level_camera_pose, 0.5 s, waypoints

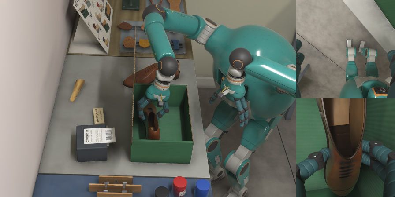R 63 1142 1180, -24 97 -10, -96 -25 -10, 38, tips 0 -31 145, 12 23 146, -12 26 146. L 340 1043 1117, 0 100 0, -68 0 73, 126, tips 0 75 145, 12 -74 147, -12 -74 147. Base. Camera 1231, 3 67 75, 100 -5 0
R516786545476597490404475490038t500500500i500500500m500500500 L585761529500600500432500573126t500500500i500500500m500500500 B500500500

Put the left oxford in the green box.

R516796545476597490404476490024t500525491i500482494m500483494
